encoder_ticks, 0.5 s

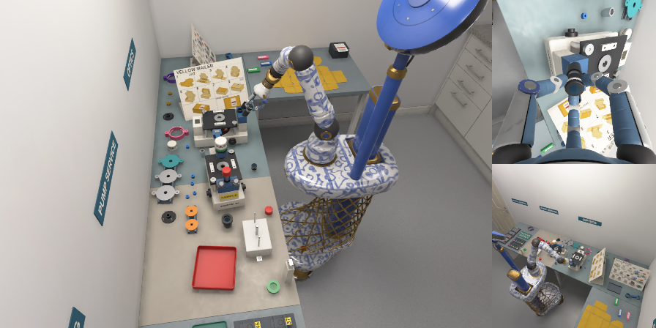R joints 18 23 -55 124 68 51 -85, 342 -338 1035, 51 -4 -86, 72 -53 45, 23, tips 0 -19 146, 18 10 146, -17 9 146. Torso joints 591. Base. Camera 551 991 2093, -9 -66 -75, -99 14 0
2251,2311,1425,3455,2818,2629,1079,23,0,-19,146,18,10,146,-17,9,146,591,0,0,2048

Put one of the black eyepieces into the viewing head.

2255,2334,1446,3456,2851,2613,1065,8,0,-4,139,-3,-2,134,3,-1,136,591,0,0,2048
